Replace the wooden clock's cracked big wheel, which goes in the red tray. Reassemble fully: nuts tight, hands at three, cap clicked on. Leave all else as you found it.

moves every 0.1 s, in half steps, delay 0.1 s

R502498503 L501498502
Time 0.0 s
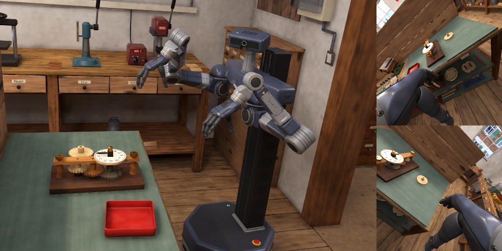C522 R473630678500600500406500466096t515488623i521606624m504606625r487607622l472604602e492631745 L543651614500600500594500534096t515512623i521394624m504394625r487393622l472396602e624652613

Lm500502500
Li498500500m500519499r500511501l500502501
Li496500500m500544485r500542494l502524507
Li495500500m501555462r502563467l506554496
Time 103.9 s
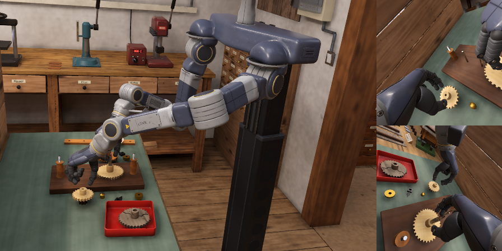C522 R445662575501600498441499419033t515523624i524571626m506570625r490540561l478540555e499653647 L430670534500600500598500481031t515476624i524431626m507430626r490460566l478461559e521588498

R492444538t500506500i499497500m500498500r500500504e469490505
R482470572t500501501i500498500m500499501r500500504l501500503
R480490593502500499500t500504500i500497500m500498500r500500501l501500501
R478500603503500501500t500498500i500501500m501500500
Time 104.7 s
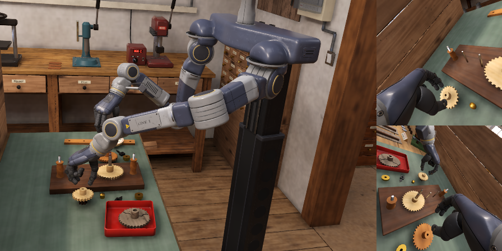C522 R437657606500600499441499419030t515524624i524569626m506569625r490540566l479539559e505654654 L430670534500600500598500481031t515476624i524431626m507430626r490460566l478461559e521588498

R496570524
R500546509
R502520504
R501506502
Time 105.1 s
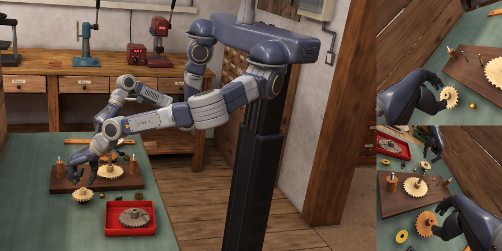C522 R436670610501600500442500419030t515524624i524569626m506569625r490540566l479539559e512656653 L430670534500600500598500481031t515476624i524431626m507430626r490460566l478461559e521588498

hold
hold
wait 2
R504506498
R505516497501500502500
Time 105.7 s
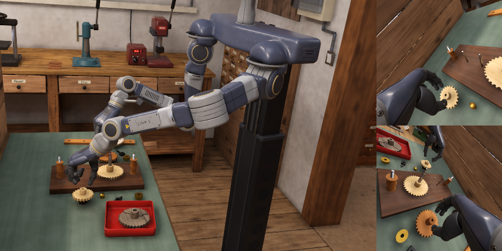C522 R436670610500600500442500419030t515524624i524569626m506569625r490540566l479539559e513656653 L430670534500600500598500481031t515476624i524431626m507430626r490460566l478461559e521588498

R504526500
R503528501t500504500i500495500m500496500
R501526502t500505500m500495500
R503520501i500494500m500495500
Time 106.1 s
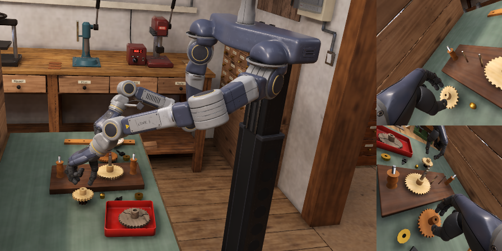C522 R436676610500600500442500419026t515526624i524567626m506567625r490540566l479539559e516656653 L430670534500600500598500481031t515476624i524431626m507430626r490460566l478461559e521588498

R503510501t500504500i500494500m500495500
Rt500504500i500494500m500495500
Ri500494500m500495500
Rt500499500i500499499m500497500
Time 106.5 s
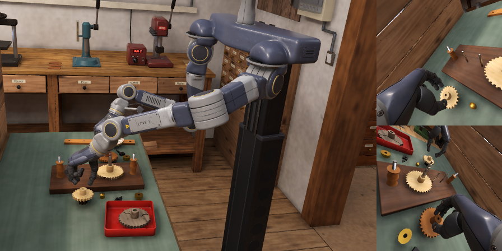C522 R436678610500600500442500419016t515530624i524561626m506562626r490540566l479539559e517656653 L430670534500600500598500481031t515476624i524431626m507430626r490460566l478461559e521588498

Rt501505499i499497499m500498499
Rt501512497i499495498m500497498r500500497l500500498
Rt502517495i499493498m500495497
Rt501515495r500500497l501500497
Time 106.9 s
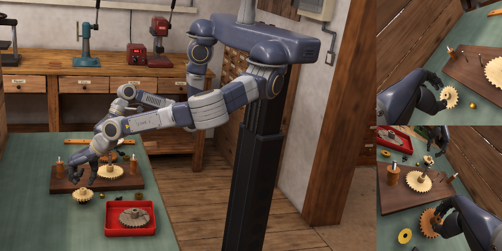C522 R436678610500600500442500419015t515531624i524560626m506561625r490540564l479539558e517656653 L430670534500600500598500481031t515476624i524431626m507430626r490460566l478461559e521588498

Ri498491497m500493497r500500497
Rr500500497l501500498
Rt501513496r500500497l500500498
hold
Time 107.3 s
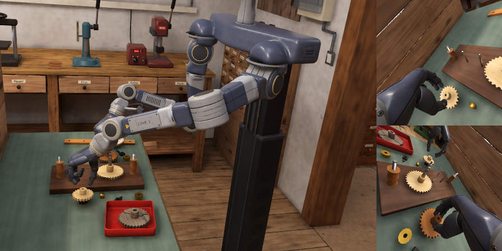C522 R436678610500600500442500419014t515531624i524560626m507561625r490540561l479539555e517656653 L430670534500600500598500481031t515476624i524431626m507430626r490460566l478461559e521588498

R502486499r500500497l500500498
R502470499
R500446496r500501498l500501498
R500426487500498500500
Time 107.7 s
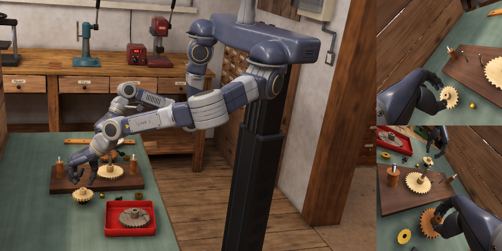C522 R436674610500600500442500419013t515531624i524559625m507561625r491540558l479540553e513656653 L430670534500600500598500481031t515476624i524431626m507430626r490460566l478461559e521588498

R498416474
R496418462499496498500i498493498r499501499l500501499
R493438441499492498500
R490462422500488500500
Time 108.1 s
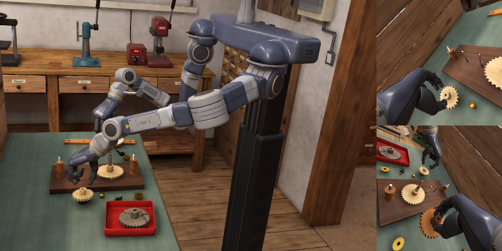C522 R435656603500600500444500417013t515531624i524559626m507561625r490541557l479541552e498653652 L430670534500600500598500481031t515476624i524431626m507430626r490460566l478461559e521588498

R489482411500488500500r500502499l500501499
R487494408498488501500
R489498411498488501500
R490498418498490501500
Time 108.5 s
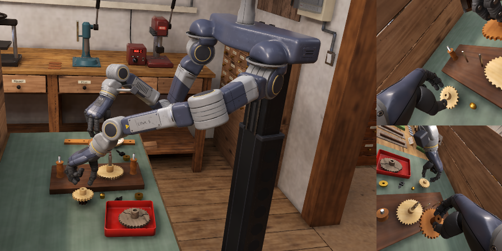C522 R432653583500600500452500412013t515532624i524559626m507561625r490543556l478542551e487648647 L430670534500600500598500481031t515476624i524431626m507430626r490460566l478461559e521588498

R494500438498492501500e466480481
R497500463
R499498485498498501500
hold
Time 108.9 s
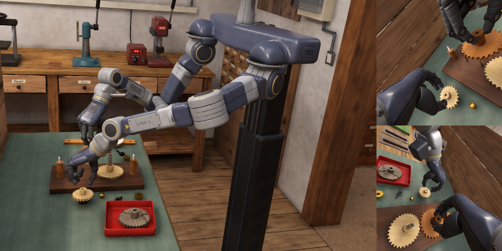C522 R430653571500600500456500410013t515532624i524559626m507561625r490543556l478542551e482645644 L430670534500600500598500481031t515476624i524431626m507430626r490460566l478461559e521588498

hold
hold
R501508502496500500500 L501508502
R502518504491500500500 L501516502
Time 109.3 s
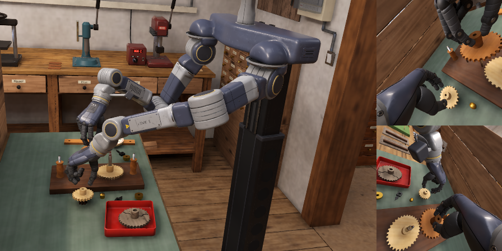C522 R430653571500600499457499410013t515532624i524559626m507561625r490543556l478542551e482645644 L430670534500600500598500481031t515476624i524431626m507430626r490460566l478461559e521588498

R502524504493500499500 L501524502
R503524501 L501528502t500496500i500505500m500505499
R503534501 L501526502t500495500i500506500m500506499
R503544501 L504522503i500506500m500506500e493510508
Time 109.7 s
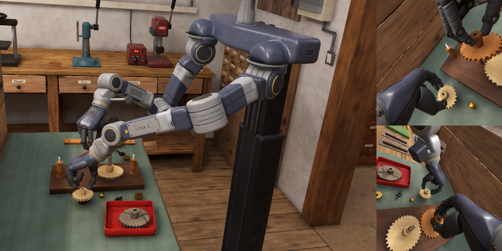C522 R430659571501600495457496410013t515532624i524559626m507561625r490543556l478542551e487648645 L430676534500600500598500481026t515474624i524433626m507433625r490460566l478461559e520592499

R503552501 Lt500496500i500506500m500505500
R501552502 L503502501t500496500i500506500m500505500
R502540504 Lt500496500i500507500m500505500
R501524502t501510497i499494498m499494498 Lt500501500i499501499m500503500
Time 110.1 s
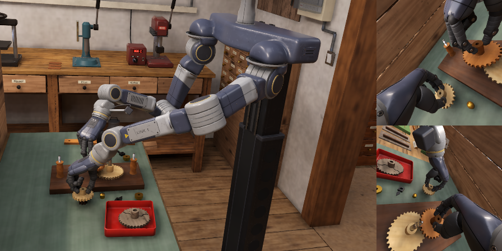C522 R430670571501600495457496410013t515532624i524559626m507561625r490543556l478542551e491650647 L430678534500600500598500481016t515470625i524439626m507439625r490460566l478461559e520592500

R503512501t500503499i500498499m500498499 Lt500494498i499504498m499502499l501500500
R503502501500502500500t500499500i500501500m500501500 Lt501488497i498506498m499503498r500500497l501499498
Rt500498500i500503500m501503500 Lt502483495i499508498m499505497
R501496502t500497500i499504500m500504500 Lr500500497l501500497
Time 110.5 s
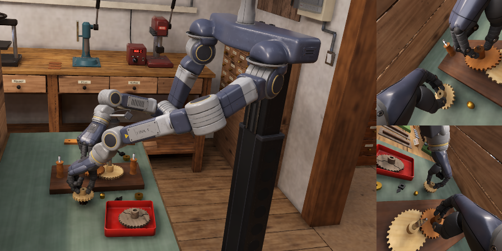C522 R430672571501600495456496410016t515530624i524560626m506562625r490543556l478542551e492650647 L430678534500600500598500481014t515469624i524440626m506440625r490460564l479460558e520592500

R501484502t500496500i500504500m500504500 Lt501486496i498509497m500507497r500500497l500500498
R501468502t500496500i500506500m500504500r500498502l500499502 Ll500500498
R503454501t500489500i500513500m500511500r500499504l500499503 Lr500500497l500500498
R500448509500498500500t500489500i500514500m500512500r500497505l501498506 L501496502
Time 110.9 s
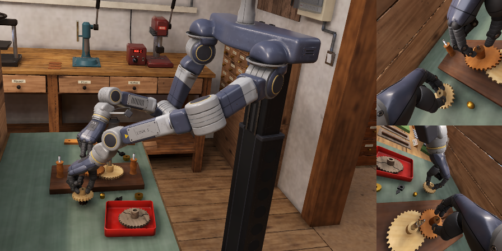C522 R430668571501600495456496410026t515525624i524566626m506567625r490542557l478541552e490649646 L430678534500600500598500481013t515468624i524441626m506440625r490460561l479460555e520592500

R484466553500488500500i500510500r500499506l500499503 L502482504r500499497l500499498
R467486599503476501500r500500504 L502462504
R463500613503474501500r500500504l500500502 L499434512500502500500r500499498l500499498
R464502606500476500500r500500502 L496412522500508500500e500454496
